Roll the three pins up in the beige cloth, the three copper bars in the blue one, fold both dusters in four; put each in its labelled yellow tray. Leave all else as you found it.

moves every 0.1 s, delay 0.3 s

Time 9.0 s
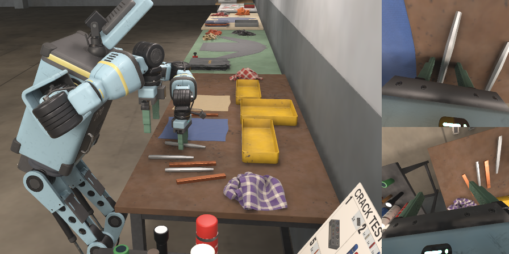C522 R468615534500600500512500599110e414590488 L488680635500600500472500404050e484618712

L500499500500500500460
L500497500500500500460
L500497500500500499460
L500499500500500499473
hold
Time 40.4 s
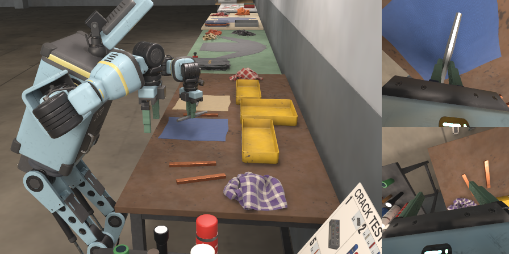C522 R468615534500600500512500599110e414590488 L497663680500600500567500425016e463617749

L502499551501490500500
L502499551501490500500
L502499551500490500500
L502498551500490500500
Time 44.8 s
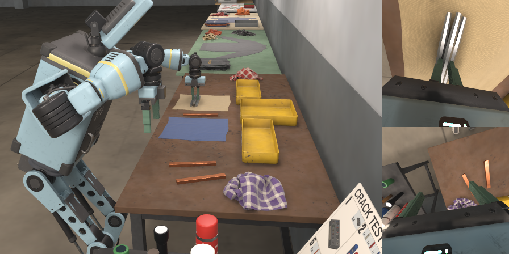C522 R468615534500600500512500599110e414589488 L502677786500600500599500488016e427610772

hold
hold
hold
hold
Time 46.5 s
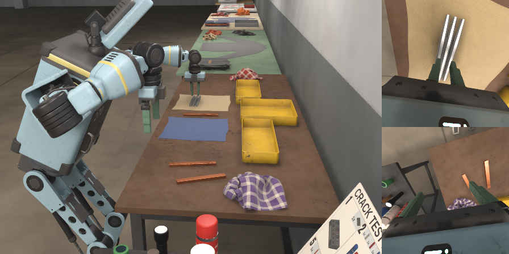C522 R468615534500600500512500599110e414589488 L502668786500600500599500488023e426609772

hold
hold
hold
R500501503500502500500 L499499494500504500500
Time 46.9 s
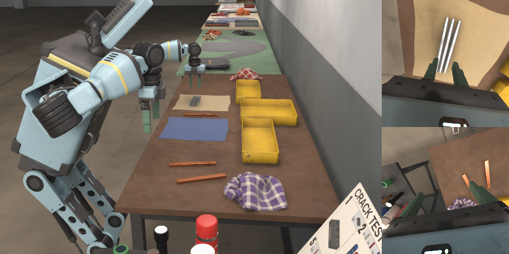C522 R468615534500600500512500599110e414589488 L502660786500600500599500488035e426607772

R499503506500504500495 L497498487500509500500
R499506509500507500500 L495497480500513500500
R499507511500509500496 L495496474500517500500
R499507513500509500500 L495495472500519500500
R499507513500509500496 L494496471500519500500
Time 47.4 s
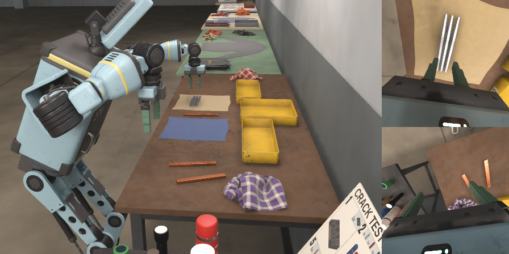C522 R468615535500600500515500599105e414589489 L502660783500600500598500482035e425607772

R499507513500510500500 L494496472500518500500
R499507513500510500497 L494496472500519501500
R499507513500509500500 L494496471500519501500
R499507513501509500496 L494496471500519500500
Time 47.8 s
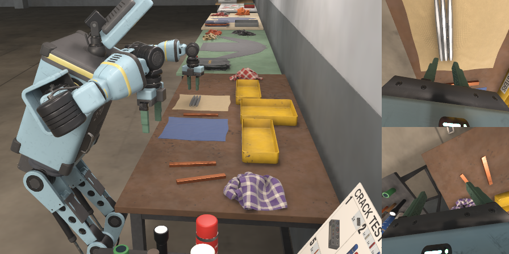C522 R468618540500600499528501596097e416589489 L499658772500600500590500456035e421605773

R499507513501509500500 L494496472499519500500
R499508513500510500496 L494496472499519501500
R500507513500510500500 L494496472500518501500
R500507513500509500497 L495496471500518500500
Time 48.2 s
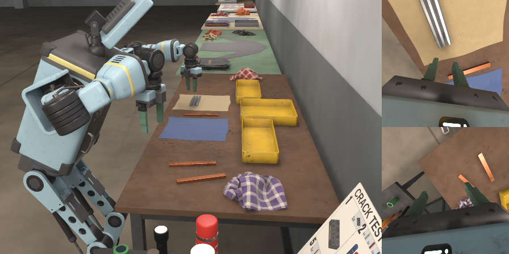C522 R467621546500600500542500591090e419589490 L497656759500600501574500433035e420605773

R499507513500509500500e507496504 L495496472500519500500
R498507513500510500496e506495504 L494495472500519500500
R499507513500509500500 L494495472500519500500
R499507513500509500497 L494496471500519500500
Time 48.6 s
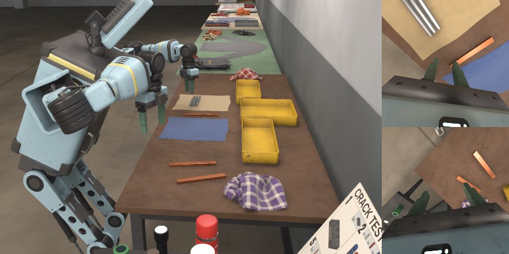C522 R467625552500600500554500584083e422588492 L494654747500600500553500415035e421605773

R500507512501510500500 L495496472500518501500
R499507512501510500496 L494496472500518501500
R499507513500509500500 L494497472500519500500
R499507513500509500497 L494497472499519500500
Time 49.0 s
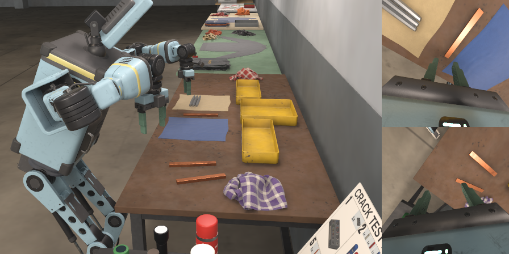C522 R466628557500600499566501575076e426587494 L492652735500600500526500403035e424606773

R499507514500509500500 L493498472500519500500e514502495
R499508514500509500496 L493498471500519500500
R499508514500509500500 L493498471500519500500
R499507514500510500497 L492499470500518501500
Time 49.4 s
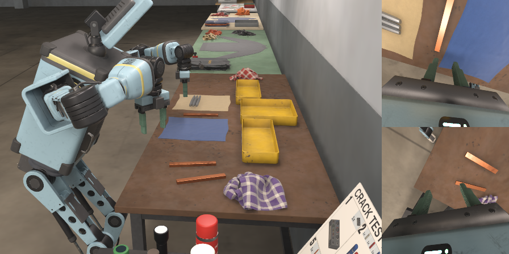C522 R466631563500600500576500565069e429586496 L489651722500600500498500400035e430609771

R498507515500509500500e510495508 L492499470500518501500
R498508515500509500497 L492500470500519500500
R499507514500509499500 L492500471500519500500
R499507514500509500497 L491500471500519500500
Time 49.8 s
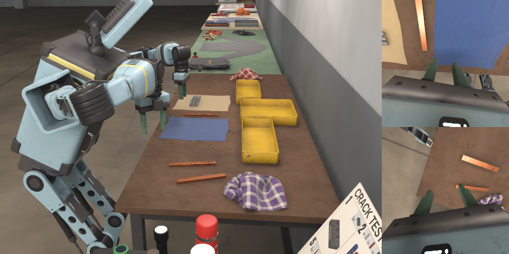C522 R466634569500600500585500553062e434586499 L486650710500600500470500405035e437610768

R499507515501509500500 L491500470500519500500
R499508515501510500497 L492501470500519501500e523503485
R498507514500510500500 L492501471500518501500
R498507515500509500496 L492500470499519500500e522500482
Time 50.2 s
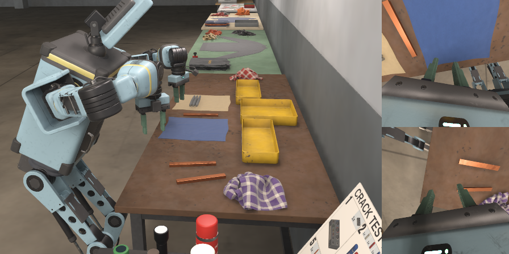C522 R465637575500600499591500541056e439584503 L482649697500600501444501417035e447614763

R499507515500509500500 L491500470499519500500e522494481
R499508515500509500497 L491500470500519500500e523493480
R498508514500509500500 L491500471500518500500e522494478
R498507514500509500497 L492500470500519500500e522491477
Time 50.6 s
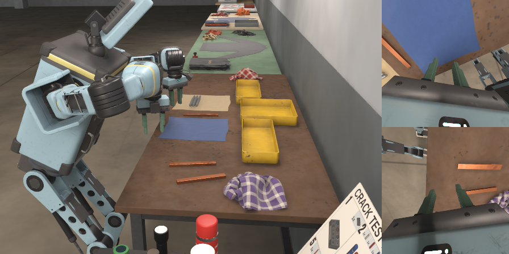C522 R464640582500600500596500528049e444584508 L479650684500600500423500436035e457615755

R499507515500509500500 L492500470500519500500e521493477
R499507515500509500497 L491500471500518501500e520498475
R499507515500510500500 L491500470499518501500e519497473
R498508515501510500497 L492500470499519500500e518490473
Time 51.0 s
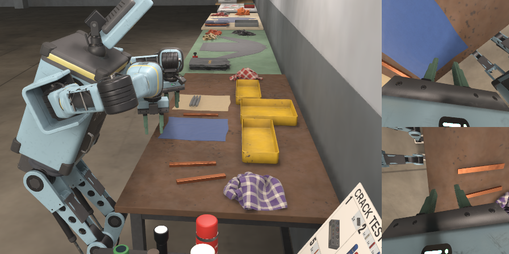C522 R464644588500600500599500514043e449584513 L475650671500600501408501461035e467611746

R499507514501509500500e509498513 L492499470500519500500e518490471
R499506514500508499500 L492499472500518500500e515496470
R499505512500507499500 L493500477500515500500e511499475
R499505508500505500500 L495501484500511500500
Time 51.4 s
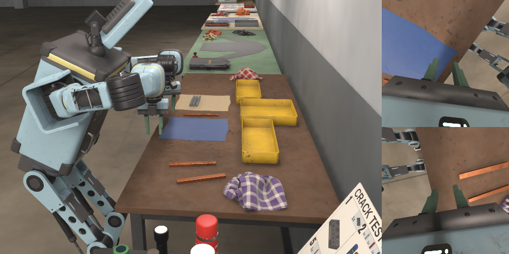C522 R463647595500600500600500499037e454584519 L471650658500600500401500488035e475609734

R499503504500503500500 L497501491
R500501502500501500497
R500499501500500500497 L500499500499500500500
hold
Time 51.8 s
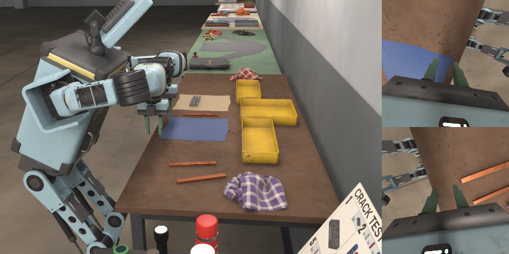C522 R463649600500600500599500489037e457582524 L468650648500600501401500510035e481607723

hold
hold
hold
B500501500
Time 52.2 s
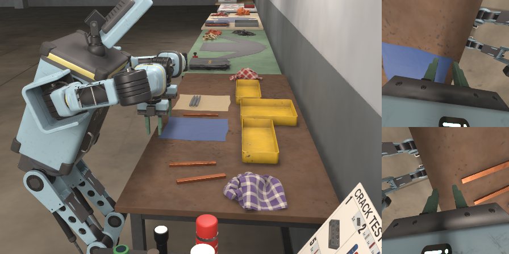C522 R462650600500600500599500488034e457582525 L468649647500600500401500512035e481608723

B500503500
R500500500 B500505500
B500507500
B500510500
B500512500
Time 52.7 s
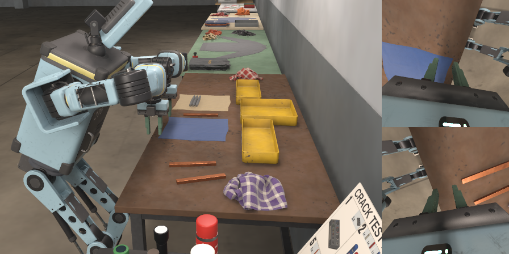C522 R463650601500600500599500488034e457582525 L468649648500600500401500512035e481608723

B500513500
B500515500
B500517500
B500519500
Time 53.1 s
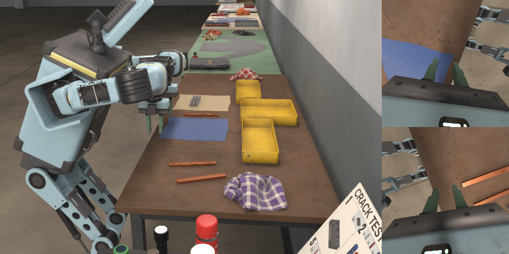C522 R463650605500600500599500488034e458582529 L469649652500600500401500512035e481608727

B500522500
B500524500
B500525500
B500526500
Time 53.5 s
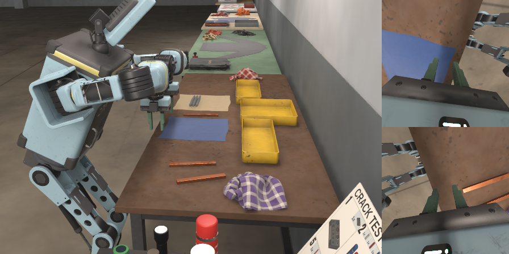C522 R464650613500600500599500488034e458582536 L470649660500600500401500512035e482608734

B500527501
B500529501
B500531500
B500532500
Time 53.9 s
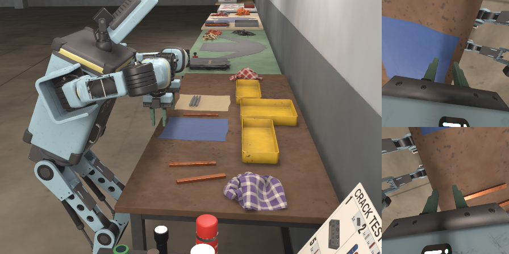C522 R465650624500600500599500488034e460582547 L471649671500600500401500512035e484608745

B500533500
B500535500
B500536500
B500537500
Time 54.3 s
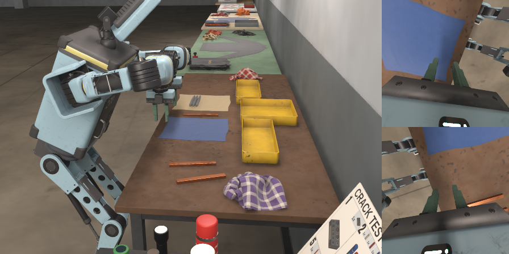C522 R467650637500600500599500488034e461582560 L472649685500600500401500511035e485608758

B500538500
B500538500
B500539500
B500540500
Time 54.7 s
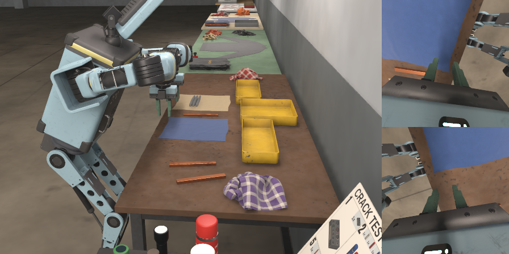C522 R469650653500600500599500488034e463582575 L474649700500600500401500512035e487608774

B499540501
B499540501
B500540500
B500541500
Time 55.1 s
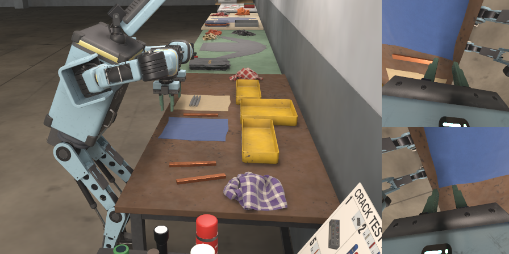C522 R471650670500600500599500488034e465582592 L476649717500600500401500511035e489608791

L501501500 B500541500
B500541500
B500540500
B500540500
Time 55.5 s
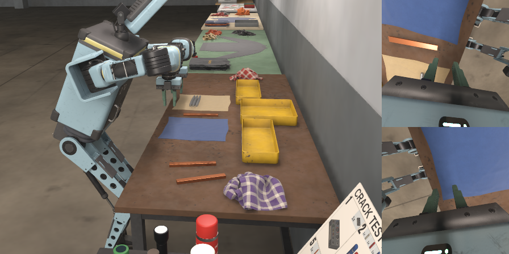C522 R473650688500600500599500488034e467582610 L478650735500600500401500511035e490608808

B500540500
B500539500
B500538501
B500537501
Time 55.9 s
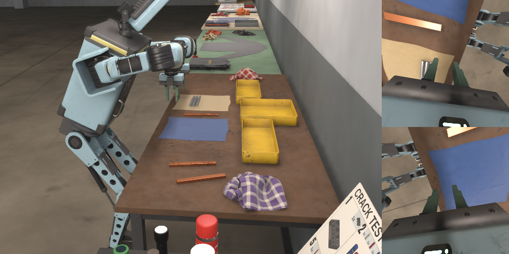C522 R475650705500600500599500488034e469582627 L480650752500600500401500511035e492608826

B500537500
B500536500
B500535500
B500534500
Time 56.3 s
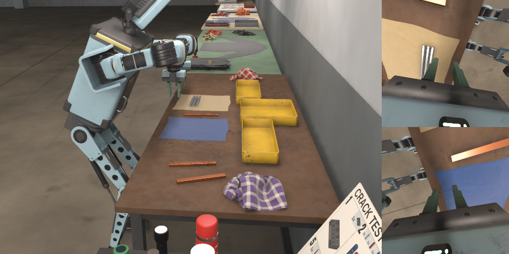C522 R477650722500600500599500489034e471582644 L482650769500600500401500511035e494608843

B500532500
B500531500
B500529500
B500528500
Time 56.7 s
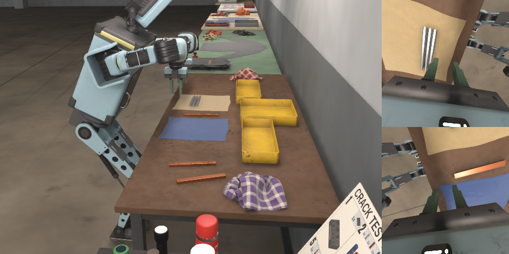C522 R478650737500600500599500489034e473582659 L484650784500600500401500511035e496608858

B500527500
B500525500
B500523500
B500521500
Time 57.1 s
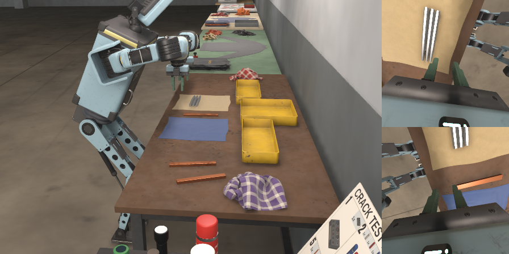C522 R480650749500600500599500489034e475582672 L485650796500600500401500511035e497608871

B500520500
B500518501
B500516501
B500513500
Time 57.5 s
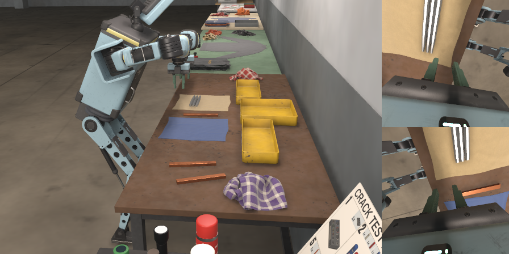C522 R481650759500600500599500489034e476582682 L486650806500600500401500511035e499608881

B500511500
B500509500
B500508500
B500506500
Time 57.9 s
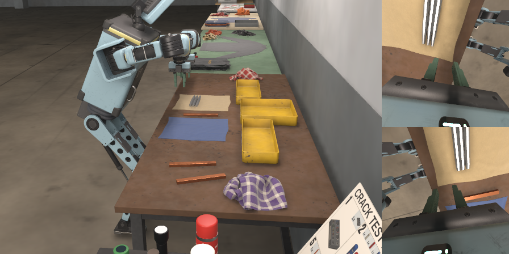C522 R482650766500600500599500489034e477582689 L487650813500600500401500511035e499608888

hold
B500501500
hold
hold
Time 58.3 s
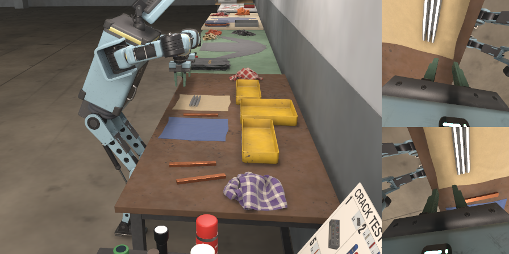C522 R482650769500600500599500489034e477582693 L487650816500600500401500511035e500608891

hold
R499508500 L498508500
R497516499500501500497 L496517499500500500496
R495526499 L494527499500499500500
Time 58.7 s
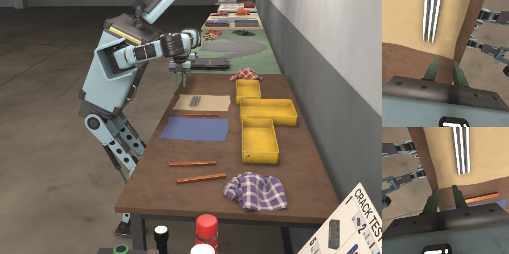C522 R482650769500600500599500489034e477582693 L487650816500600500401500511035e500608892

R494533499500501500497 L493533499500499500493
R494535499 L492536499
R494534499500501500500e505517501 L492536499500499500500
R495528499501501500500 L493529499
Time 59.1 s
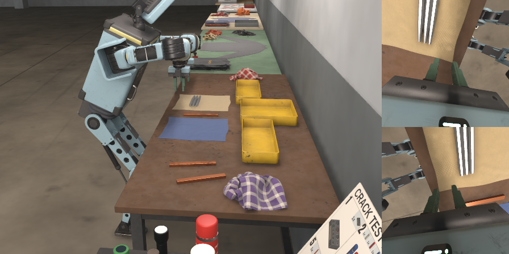C522 R481658768500600500599500488028e478586693 L485658816500600500401500510028e499612892

R496521500 L495521500
R498511500500501500500 L497511500
R500503500500501500497
L500500500
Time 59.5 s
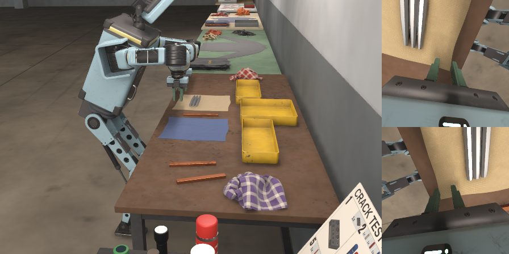C522 R478671768500600500599500486028e480594694 L482672815500600500400500509028e498621891

hold
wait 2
R499508500 L503509499
R499515500 L505516499
R499512500 L503512499
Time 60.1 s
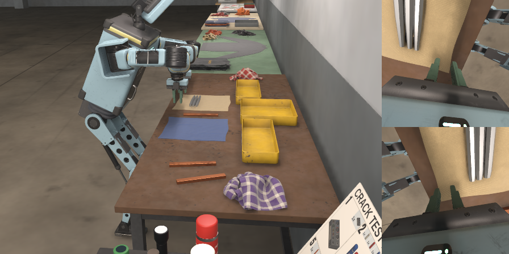C522 R478673768500600500599500485025e481596694 L482674815500600500400500509028e498622891

hold
hold
L500500500
L500501500
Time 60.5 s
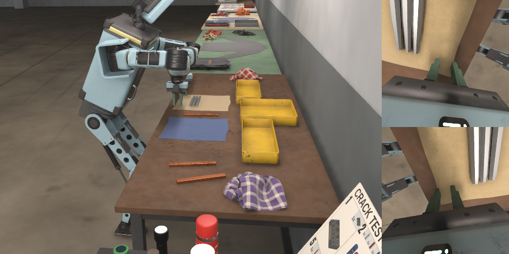C522 R478677768500600500599500485025e481599695 L483678815500600500400500509028e497625891

R501501500 L500502500
R500502500 L500503500
R500502500 L500504500
R500502500 L500504500
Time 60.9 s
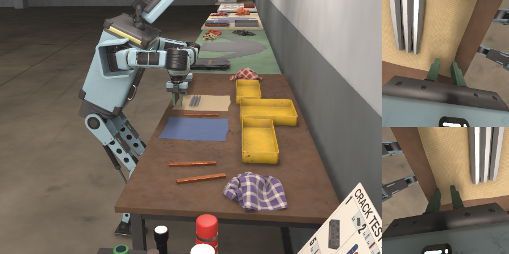C522 R478677768500600500599500485025e481599695 L483678815500600500400500509028e497625891

R500503500 L500504500
R500503500 L500505500500500500497
R500503500 L500505500500500500496
R500503499
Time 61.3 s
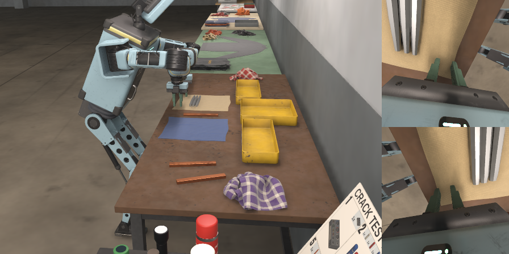C522 R478678768500600500599500485025e481599695 L483680815500600500400500509028e497626891

hold
L501504500
hold
L501503500
L501503500500499499503
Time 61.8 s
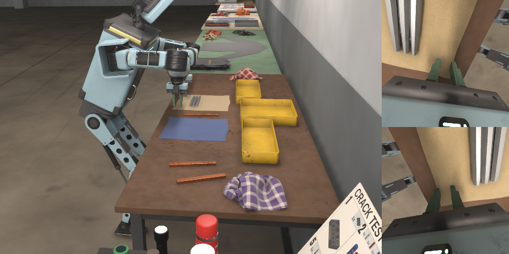C522 R478679768500600500599500485025e481600695 L483680815499600500400499509024e497626891

hold
L500503500500500500497
hold
hold
hold
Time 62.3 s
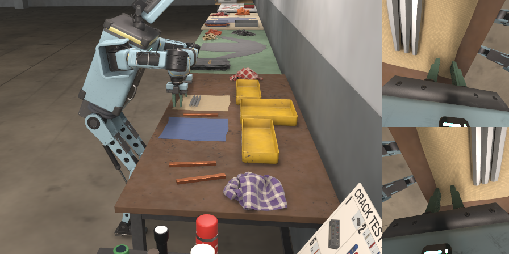C522 R478679768500600500599500485025e481600695 L483680815500600500400500509027e497626891

hold
R501503499499500500495 L502503500500500500496
R502503499499500500490 L503503500500500500492
L504503500
R502503499500500500497 L503503500500500499497
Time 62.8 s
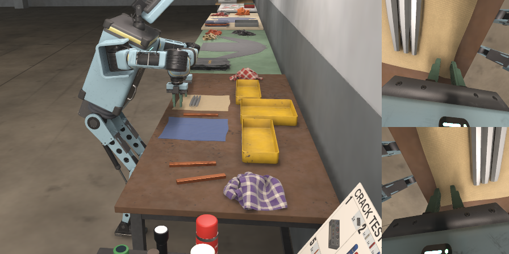C522 R478679768500600500599500485024e481600695 L483680815500600500400500509021e497626891

R503503499 L503503500
R504503499500500500495 L504503500500500499493
R505503499 L505503500
R505503499500500500495 L505503500500500500495
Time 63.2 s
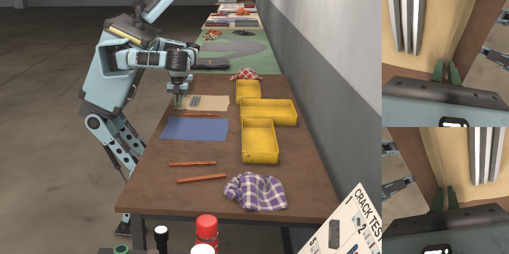C522 R478679768500600500599500486013e482600695 L484680814500600500400500509014e497626891

L504503500
R503503499 L504503500
hold
hold
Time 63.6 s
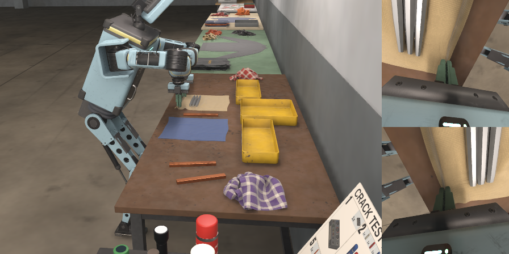C522 R480679768500600500599500486002e481600695 L485680814500600500400500509002e497626892

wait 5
R502499499500500501500 L502499501501500501500
R503494499500500502500 L503495500501500502500
R505488499500500503500 L505488499500500503500
R506484499500500504500 L506483500500500504500
